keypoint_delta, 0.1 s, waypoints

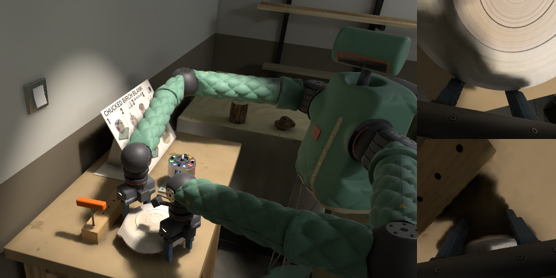R -158 716 852, 1 100 0, 70 -1 72, 64. L -14 717 713, 1 100 -1, 71 0 71, 65. Camera 739, 4 45 89, 100 -10 0

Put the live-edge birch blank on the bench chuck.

R508440499501500503496501496 L498440509495499499502499506
